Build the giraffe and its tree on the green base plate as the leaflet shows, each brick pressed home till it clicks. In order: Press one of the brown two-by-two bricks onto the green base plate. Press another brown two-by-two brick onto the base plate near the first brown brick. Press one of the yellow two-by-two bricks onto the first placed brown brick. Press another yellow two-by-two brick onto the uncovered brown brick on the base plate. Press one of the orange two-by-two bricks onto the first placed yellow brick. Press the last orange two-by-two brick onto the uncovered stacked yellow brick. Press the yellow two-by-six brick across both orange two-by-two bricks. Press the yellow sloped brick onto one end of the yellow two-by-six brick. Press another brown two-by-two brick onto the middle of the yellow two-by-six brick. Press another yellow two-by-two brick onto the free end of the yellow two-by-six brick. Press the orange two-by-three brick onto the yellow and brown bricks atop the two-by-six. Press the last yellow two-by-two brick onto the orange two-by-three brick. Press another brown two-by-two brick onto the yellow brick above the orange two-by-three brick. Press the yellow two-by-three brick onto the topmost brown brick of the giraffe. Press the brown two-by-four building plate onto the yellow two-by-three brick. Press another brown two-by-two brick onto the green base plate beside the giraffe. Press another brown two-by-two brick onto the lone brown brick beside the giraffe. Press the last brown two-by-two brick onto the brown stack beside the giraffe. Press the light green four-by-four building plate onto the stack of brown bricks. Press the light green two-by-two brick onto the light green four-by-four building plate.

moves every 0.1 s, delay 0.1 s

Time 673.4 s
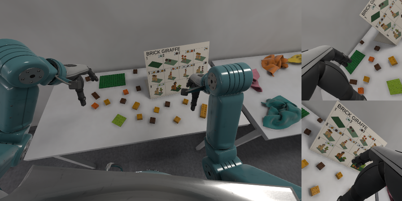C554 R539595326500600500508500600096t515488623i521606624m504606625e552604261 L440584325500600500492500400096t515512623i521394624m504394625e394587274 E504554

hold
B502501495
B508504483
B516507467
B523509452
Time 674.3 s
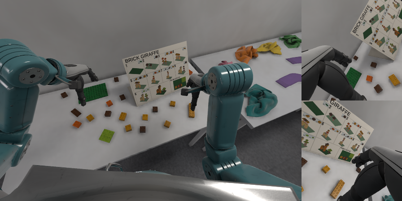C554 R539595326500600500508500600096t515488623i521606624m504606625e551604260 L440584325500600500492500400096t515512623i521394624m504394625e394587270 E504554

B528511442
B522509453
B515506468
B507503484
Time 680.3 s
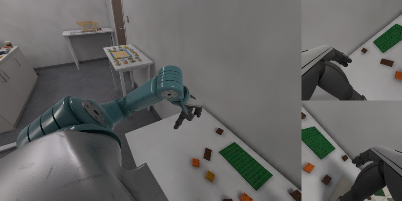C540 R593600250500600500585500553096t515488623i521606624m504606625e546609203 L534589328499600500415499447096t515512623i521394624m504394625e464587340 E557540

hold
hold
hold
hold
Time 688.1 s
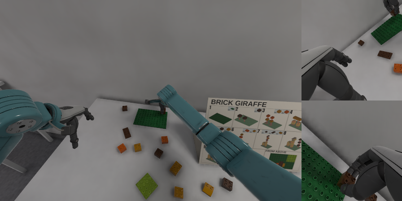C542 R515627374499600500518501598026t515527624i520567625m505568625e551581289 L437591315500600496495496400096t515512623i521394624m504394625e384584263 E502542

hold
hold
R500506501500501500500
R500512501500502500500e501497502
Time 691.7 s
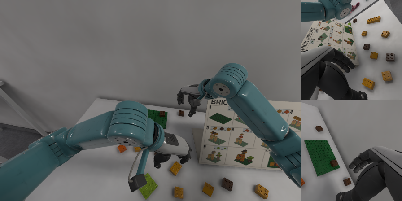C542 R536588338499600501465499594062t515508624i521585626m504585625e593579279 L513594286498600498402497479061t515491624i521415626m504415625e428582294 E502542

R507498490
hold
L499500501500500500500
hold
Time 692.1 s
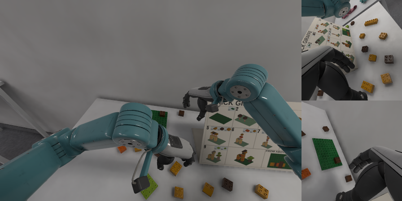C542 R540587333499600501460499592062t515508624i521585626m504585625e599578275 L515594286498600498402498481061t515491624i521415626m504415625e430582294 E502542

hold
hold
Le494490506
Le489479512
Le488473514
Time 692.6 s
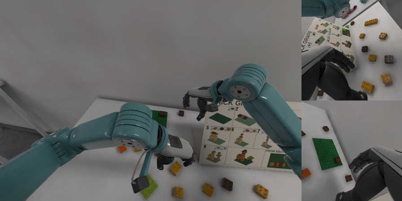C542 R540587333499600500460499592062t515508624i521585626m504585625e599578275 L514595286498600498402498481061t515491624i521415626m504415625e429581295 E502542

Le489473513
Le493480509
hold
hold
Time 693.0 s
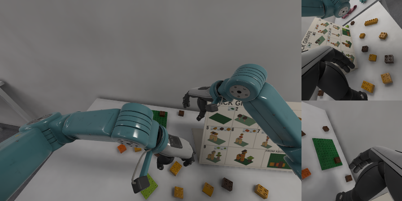C542 R540587333499600500460499592062t515508624i521585626m504585625e599578275 L514595286498600499402498481061t515491624i521415626m504415625e425571300 E502542

hold
hold
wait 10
L498504507500495500500
L496509515500490500500
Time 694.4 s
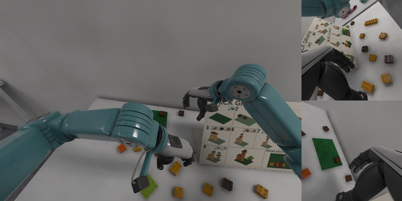C542 R540587333499600500460499592062t515508624i521585626m504585625e599578275 L514594286498600498402498481061t515491624i521415626m504415625e425570300 E502542

L494514521500486500500
L493517523501484500500
L493519523501483500500
L494520523501483500500
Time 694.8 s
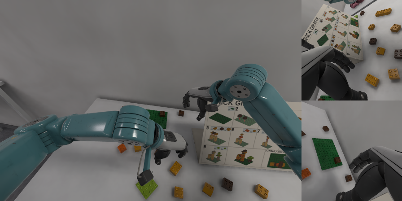C542 R540587333499600500460499592062t515508624i521585626m504585625e599578275 L512600294499600498407498463061t515491624i521415626m504415625e422573298 E502542

L494522522501483500500
L494522521501483500500
L495523520501483500500
L495524519501483499500
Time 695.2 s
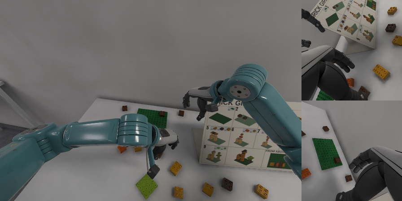C542 R540587333499600500460499592062t515508624i521585626m504585625e599578275 L510609303499600499419498441061t515491624i521415626m504415625e420578295 E502542

L495524518501484499500
L495524517501484500500
L496520514501486500500
L498515510501490500500e502506496
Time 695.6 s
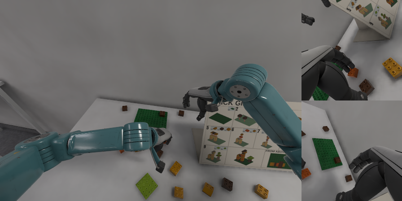C542 R540587333499600500460499592062t515508624i521585626m504585625e599578275 L508619311500600499436499423061t515491624i521415626m504415625e420584291 E502542

L499508505501495500500e501502499
L499503502500498500500
hold
L500500500
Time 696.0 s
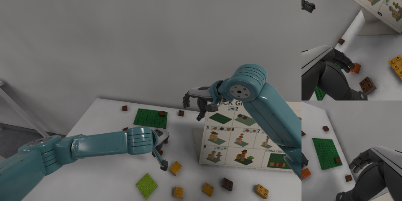C542 R540587333499600500460500592062t515508624i521585626m504585625e599578275 L507623314500600500443500418061t515491624i521415626m504415625e420585290 E502542

hold
L500509500t500493500i500505500m500506500
L500526500t500488500i500510500m500511500
L500534499t500487500i500511500m500512500
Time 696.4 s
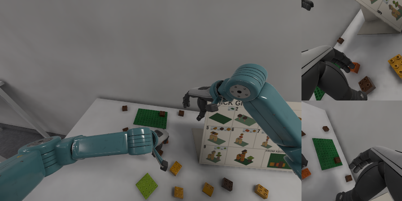C542 R540587333499600500460499592062t515508624i521585626m504585625e599578275 L507626314500600500443500418055t515488624i521418626m504418625e420586289 E502542

L500527499t500489500i500512500m500512500
L500516500t500490500i500513500m500512500
Lt500491500i500512500m500512500
Lt500497500i500502500m500501500
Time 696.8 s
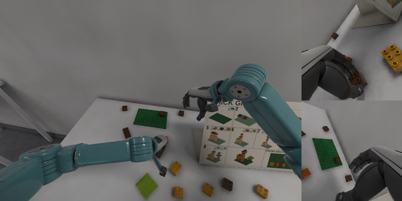C542 R540587333499600500460499592062t515508624i521585626m504585625e599578275 L507635314500600500443500418029t515476624i521431626m504431626e420590286 E502542

Lt501489497i500508497m500502498
Lt502476492i499515494m500506496
Lt504467487i499522491m500511495
Li499521492
Lt504468488i499523492m500512496
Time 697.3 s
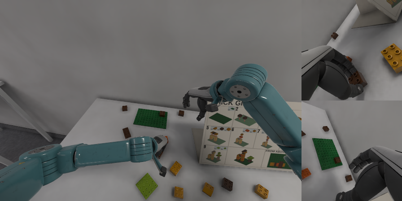C542 R540587333499600500460500592062t515508624i521585626m504585625e599578275 L507636314500600500443500418025t515474624i521434625m504433625e420590285 E502542

hold
Lm501512496
hold
hold
L500495500
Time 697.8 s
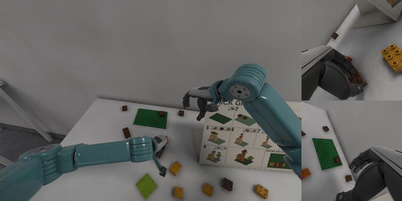C542 R540587333499600500460499592062t515508624i521585626m504585625e599578275 L507636314500600500443500418025t515474624i521434626m504434625e420590285 E502542

L500490500
L500483500e500492507
L500480502
L499482513500498500500
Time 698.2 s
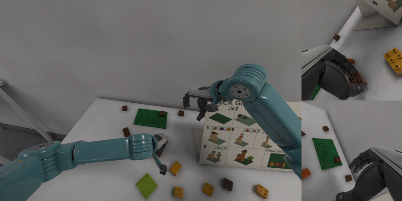C542 R540587333499600500460499592062t515508624i521585626m504585625e599578275 L507630314500600500443500418025t515474624i521434626m504434625e420589287 E502542

L497488527500495500500
L495492539500492500500t503467487
L495493545500491500500
L495494548500491500500e509487512
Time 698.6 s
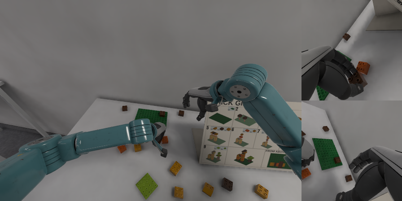C542 R540587333499600500460500592062t515508624i521585626m504585625e599578275 L506626326500600500450500413025t515474624i521434626m504434625e421585290 E502542

L495495548500491500500
L494497549501491500500
L494499549501491500500
L494501548501491500500
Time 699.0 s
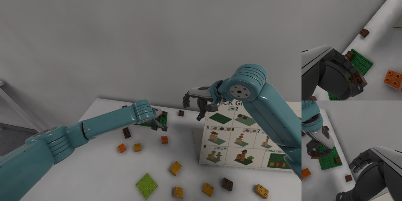C542 R540587333499600500460500592062t515508624i521585626m504585625e599578275 L504624347500600499462499407025t515474624i521434626m504434625e426580295 E502542

L495502548501491500500
L495504548500491500500
L495505547501491500500
L495506540501492500500
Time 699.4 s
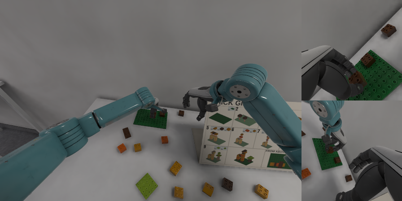C542 R540587333499600500460500592062t515508624i521585626m504585625e599578275 L502625367500600499475499403025t515474624i521434626m504434625e436576298 E502542

L497507529501494500500
L498504516
hold
hold
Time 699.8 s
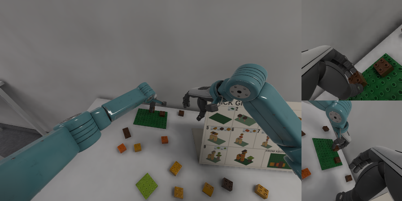C542 R540587333499600500460499592062t515508624i521585626m504585625e599578275 L501627377500600499482499402025t515474624i521434626m504434625e447571300 E502542

hold
hold
L501506500500501500500
L501512500501502500500
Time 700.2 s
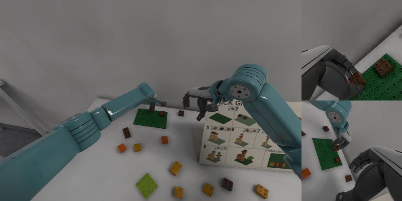C542 R540587333499600500460499592062t515508624i521585626m504585625e599578275 L501627377500600500481500402025t515474624i521434626m504434625e447571300 E502542

L501513500
L500511500
L500508500
L500507499
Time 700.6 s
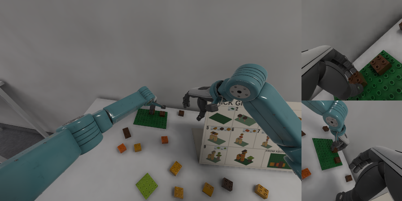C542 R540587333499600500460500592062t515508624i521585626m504585625e599578275 L501632377500600501480501402025t515474624i521434626m504434625e448572299 E502542

L500507499e500498501
L499508499e499497501
L498510499e500499500
L497512499e500502499
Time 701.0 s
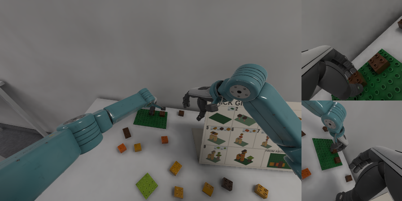C542 R540587333499600500460499592062t515508624i521585626m504585625e599578275 L501634378500600501480501402025t515474624i521434626m504433625e448572299 E502542

L498510498499500500500e500502499
hold
L498510499
hold
hold
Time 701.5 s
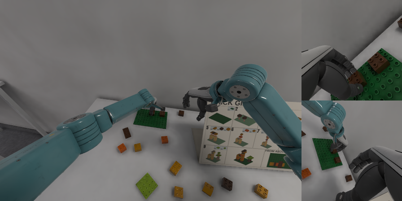C542 R540587333499600500460499592062t515508624i521585626m504585625e599578275 L501634378500600501479502402025t515474624i521434626m504434625e448572300 E502542

R507488496500499500500 L499505499t502483495i500512496m500506498
R515476489500497500500 L500500500t500499500i500501500m500501500
R525471480500496500500 L500499500t500501500i500499500m500499500
R532474472500495499500 L500498499t500501500i500498500m500498500
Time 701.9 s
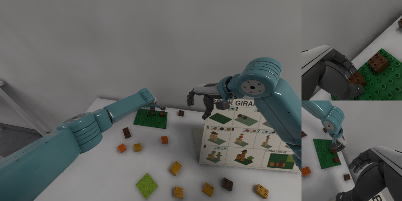C542 R544580329499600501457499591062t515508624i521585626m504585625e602576274 L501634377500600501480501402028t515476624i521433626m504433625e448571299 E502542

R536481467499495499500 L500497499t500501500i500498500m500498500
R539488465499495500500 L500495500t500502500i500498500m500498500
R540496465499495500500 L500487501t500507500i500492500m500492500
R541502465499495500500 L499480498t500511500i500488500m500487500
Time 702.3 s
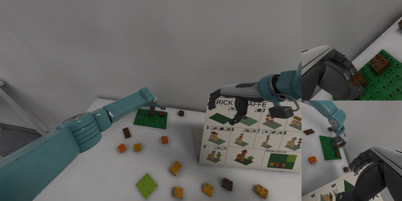C542 R557573317500600501452499588062t515508624i521585626m504585625e614571263 L501633377500600501480501402031t515477624i521431626m504431625e448571300 E502542

R539507466499495500500e525497441 L495481487500497498500t500513500i500486500m500486500
R537511466500495500500e508514447 L491486474500494496500
R535517467499495500500e496529452 L486490461501491495500
R536522468499495499500e489532453 L484490453501489494500
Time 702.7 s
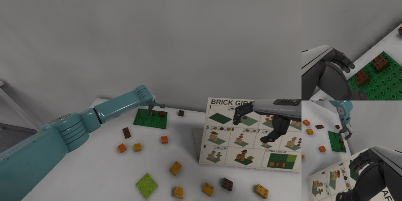C542 R575576301499600501445499583062t515508624i521585626m504585625e624571239 L498625370504600501485502401060t515491624i521416626m504416625e438572300 E502542

R536528470499495499500e482533455 L483493449500488494500
R534532471499495499500e479529455 L482494448499489494500
R530538473499496499500e477525457 L482497448499489494500
R527541476499496499500 L482499448499488494500e471514480
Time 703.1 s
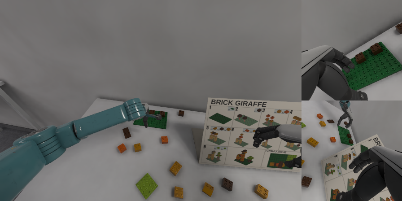C542 R589588288500600501439499579062t515508624i521585626m504585625e617585220 L491622349512599504502504400061t515492624i521415626m504415625e420580294 E502542

R524545480499495499500 L483502448499488494500e475514479
R521547482499495500500 L483504450499489494500
R516550485499495500500 L485506457498491494500
R513550488500495499500 L489506467498493496500
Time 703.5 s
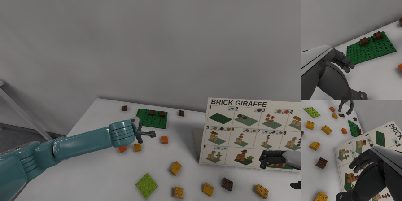C542 R599607280499600500433499574062t515508624i521585626m504585625e606593205 L484622328521598506518502402061t515492624i521415626m504415625e409586285 E502542

R509544492500496499500 L494505482499496498500
R506534495500497499500 L498503493
R503519498
hold
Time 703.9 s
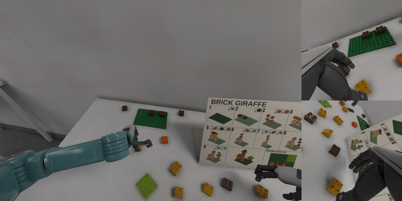C542 R602624277500600500429500571062t515508624i521585626m504585625e599596199 L482624321524597506523500403061t515492624i521415626m504415625e405589279 E502542

hold
hold
hold
R500517500499499500500t500503500i500498500m500498500
R500533499t500509500i500493500m500492500
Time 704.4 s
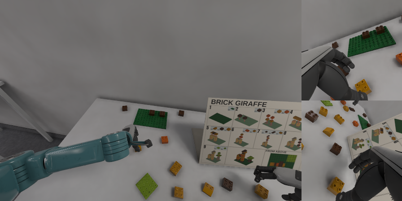C542 R602625277501600500429500571062t515508624i521585626m504585625e598596198 L482624321523597506523500403061t515492624i521415626m504415625e405589280 E502542

R500533499t500513500i500489500m500488500
R500522499t500512500i500488500m500488500
R500510500t500510500i500487500m500488500
Rt500509500i500487500m500488500
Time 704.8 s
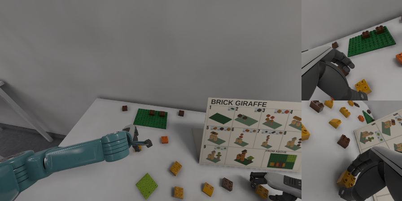C542 R602636276500600499429501570040t515520624i521575626m504574625e595598198 L482624321523597506523500403061t515492624i521415626m504415625e405589280 E502542

Rt500509500i500494500m500495500
R500500500t500503499i500496499
Rt501517495i499489496m500495497
Rt503528490i499481493m500490496
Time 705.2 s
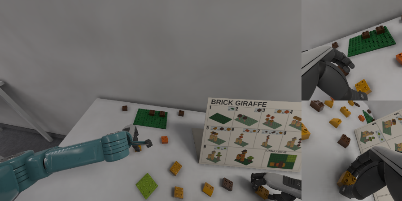C542 R602637276500600499429501570028t515524625i521567626m504567626e595598198 L482624321523597506523500403061t515492624i521415626m504415625e405589280 E502542

Rt504532488i499479492m500489495
Rt504533488i499477492m500488496
hold
hold
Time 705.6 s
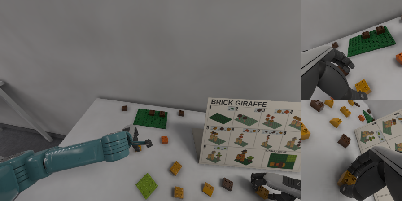C542 R602637276500600499429501570026t515525624i521566625m504566625e595598198 L482624321523597506523500403061t515492624i521415626m504415625e405589280 E502542

Rm501488495
hold
hold
R500495500
R500489500e501500502
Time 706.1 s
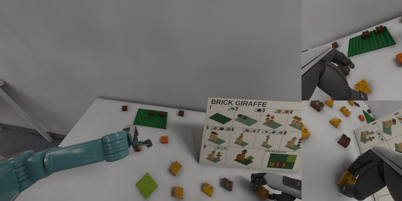C542 R602637276500600499429501570026t515525624i521565626m505565625e595598198 L482624321523597506523500403061t515492624i521415626m504415625e405589280 E502542

R500483500
R498479500
R488477499
R476476498
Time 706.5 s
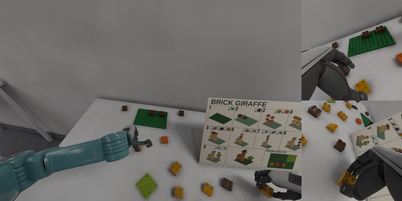C542 R601629276501600499429501570026t515525624i521565626m505565625e596597198 L482624321523597506523500403061t515492624i521415626m504415625e405589280 E502542

R465475502
R459474508
R456476515e503507520
R455479520e504508529
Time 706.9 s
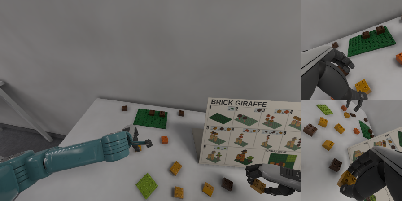C542 R589620278501600499429501570026t515525624i521565626m505565625e597597199 L482624321523597506523500403061t515492624i521415626m504415625e405589280 E502542

R455482524e505508537
R456485527e505508544
R458488530500500501500e501508549
R459490532500502501500e495508551
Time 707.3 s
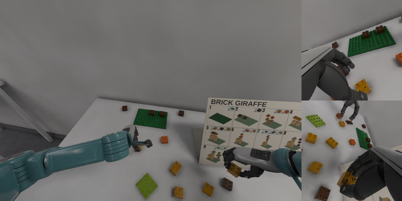C542 R568611289501600499429502570026t515525624i521565626m505565625e599601214 L482624321523597506523500403061t515492624i521415626m504415625e405589280 E502542

R459491534500507501500e486509550
R460493535500512501500e477510548
R461495537501515501500e470509546
R462497538501516501500e467507543 L500500500
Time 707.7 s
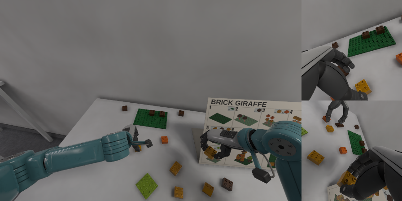C542 R551608304500600498438502578026t515525624i521565626m505565625e594604236 L482624321523597506523500403061t515492624i521415626m504415625e405589280 E502542

R463498540501516500500e465504540
R465500541501515500500e463500537
R466502542500515500500
R467503542500516501500e471493532
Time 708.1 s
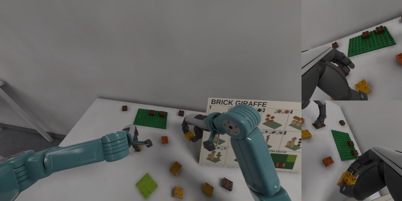C542 R536607321500600499457501590026t515525624i521565626m505565625e580606254 L482624321523597506523500403061t515492624i521415626m504415625e405589280 E502542

R469505543501516501500e484485534
R471507544501515500500e492479535
R474509546501515500500e492475536
R475511547501516501500e490473535
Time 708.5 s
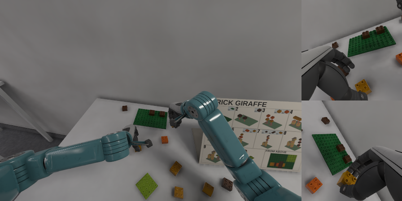C542 R524609337500600499476501597026t515525624i521565626m505565625e571600269 L482624321523597506523500403061t515492624i521415626m504415625e405589280 E502542

R479514548500516501500e483475531
R484517549500516501500e473479524
R489521548501516501500
R493523546501515501500
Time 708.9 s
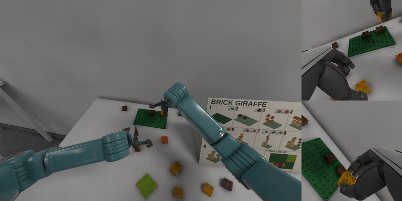C542 R515615360500600499502501600026t515525624i521565626m505565625e563589283 L482624321523597506523500403061t515492624i521415626m504415625e405589280 E502542

R499522538500512501500
R503519527500509500500e483484511
R504513514501506500500e494491506
hold
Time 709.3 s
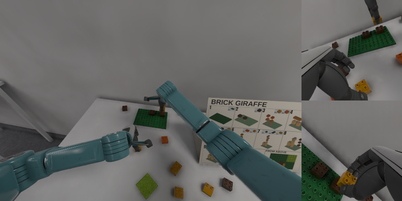C542 R515623374500600499518501598026t515525624i521565626m505565625e552581289 L482624321523597506523500403061t515492624i521415626m504415625e405589280 E502542

R501502500500500501500
hold
hold
R501507500500499501500
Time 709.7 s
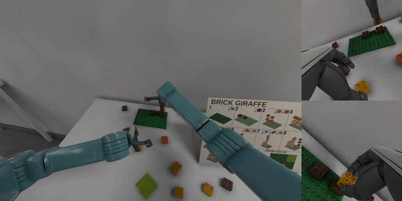C542 R515623374500600499519501598026t515525624i521565626m505565625e552580290 L482624321523597506523500403061t515492624i521415626m504415625e405589280 E502542

R502513500499498501500
R502514500499498501500
R500510500
R500508500
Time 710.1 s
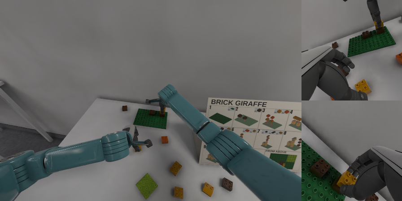C542 R516628374498600499516502599026t515525624i521565626m505565625e552581289 L482624321523597506523500403061t515492624i521415626m504415625e405589280 E502542

R500507500e502499500
R501507500e504499501
R501508499t503532488i499479492m500489496e504500501
R502511499e503502499
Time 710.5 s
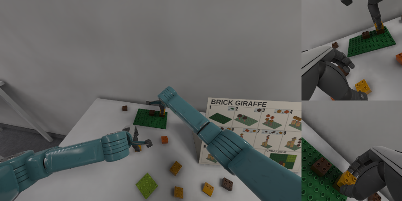C542 R516630375498600499516501599025t515525624i521565626m505565625e553581289 L482624321523597506523500403061t515492624i521415626m504415625e405589280 E502542

R503512498t503533487i499478492e501503498
R503511498
hold
hold
